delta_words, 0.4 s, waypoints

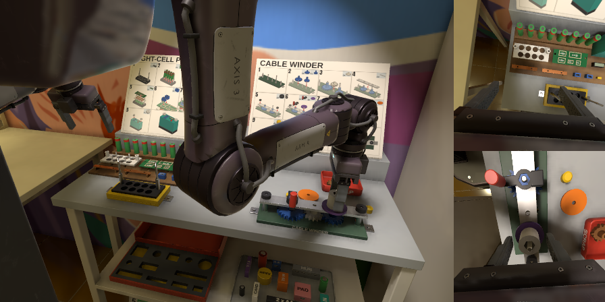R 263 379 545, 0 100 0, 23 0 97, 60. L -380 273 730, 7 94 34, 98 0 -19, 110. Base. Camera 457, 0 43 90, 100 -1 0

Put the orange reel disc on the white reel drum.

R up 3 away 1 tipaway 0 open 9 L right 0
